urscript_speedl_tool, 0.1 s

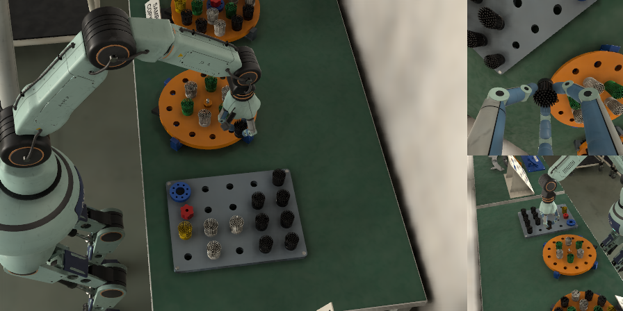R 58 1501 1035, 1 100 0, -54 0 84, 28, tips 0 -22 145, 20 11 145, -18 11 145. Base. Camera 1649, 2 85 53, 100 -3 0

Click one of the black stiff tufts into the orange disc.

speedl(in_tool([-0.032, 0.171, 0.015, 0.01, -0.03, 0.14]), a=5)
rq_move(231)
set_thumb([0.000, 0.000, 0.000])
set_index([0.000, 0.000, 0.000])
set_middle([0.000, 0.000, 0.000])
set_base([0.000, 0.000, 0.00])
